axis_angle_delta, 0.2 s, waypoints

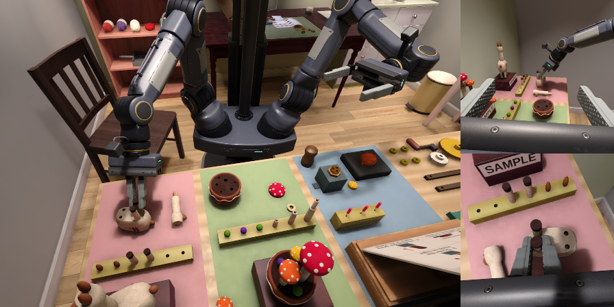R 579 -295 91, 61 -1 -79, -1 -100 0, 12. L 392 198 315, 38 -92 -7, -92 -37 -13, 110. Base. Camera 881 -75 591, -69 1 -73, -1 100 2

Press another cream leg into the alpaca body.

right position: 0.0 0.0 -0.1; rotation: 0.13 -0.97 0.20 0.1; gripper: 2.8
left position: 0.0 0.0 0.0; rotation: 0.24 -0.97 0.01 0.1
base: 0.0 0.0 0.0
